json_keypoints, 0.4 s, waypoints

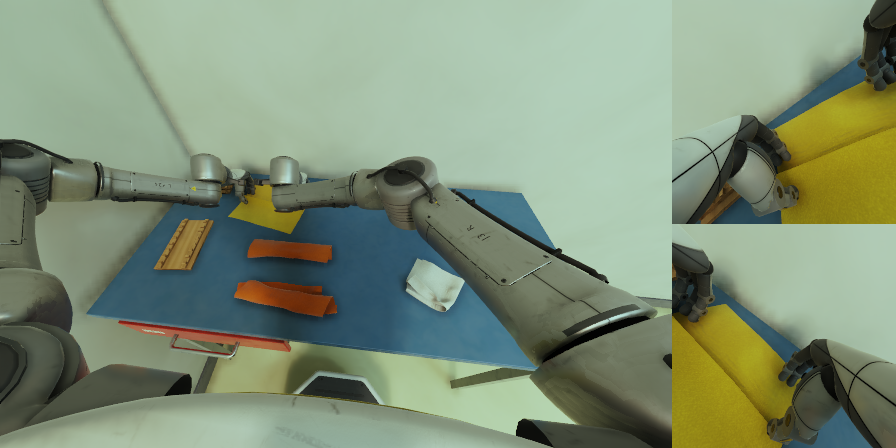R 711 215 159, 0 0 -100, 100 0 0, 54, tips 13 15 134, 25 85 135, 7 86 135, -11 86 132. L 720 408 148, 1 0 -100, -100 0 -1, 36, tips 15 -26 134, 24 -77 135, 7 -79 135, -12 -74 132. Base. Head 6 50. Camera 133 11 737, 64 7 -77, 11 -99 0
{"right": {"points": [710.7, 214.6, 279.3, 673.8, 214.6, 159.3, 747.7, 214.7, 159.3], "thumb": [12.8, 15.3, 134.1], "index": [24.6, 85.2, 135.5], "middle": [6.8, 85.6, 135.1], "ring": [-11.3, 86.4, 131.6]}, "left": {"points": [718.3, 408.3, 267.9, 691.6, 408.1, 147.6, 747.7, 408.3, 148.3], "thumb": [14.6, -25.9, 133.5], "index": [24.5, -77.3, 135.2], "middle": [6.6, -79.2, 134.6], "ring": [-11.6, -73.7, 131.5]}, "base": [0.0, 0.0, 0.000], "head": [0.106, 0.874]}

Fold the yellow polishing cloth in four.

{"right": {"points": [680.0, 219.9, 279.9, 643.1, 219.8, 159.8, 717.4, 219.9, 159.9], "thumb": [13.2, 15.7, 134.1], "index": [24.5, 85.4, 135.5], "middle": [6.8, 86.1, 135.3], "ring": [-11.3, 86.6, 131.7]}, "left": {"points": [718.1, 408.4, 265.9, 690.9, 408.2, 145.7, 747.4, 408.4, 146.2], "thumb": [13.9, -25.9, 133.6], "index": [24.5, -77.2, 135.3], "ring": [-11.7, -74.3, 131.6]}, "head": [0.107, 0.874]}
